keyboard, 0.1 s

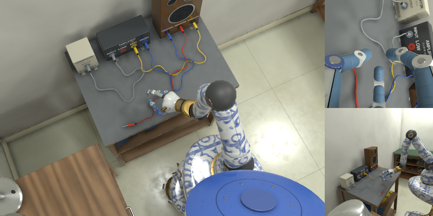R -40 1488 499, -77 48 42, 21 -43 88, 27, tips 0 -21 147, 19 11 147, -19 11 146. Base. Camera 1570, 0 96 29, 100 0 0

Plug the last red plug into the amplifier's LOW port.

> a3 s6 q2
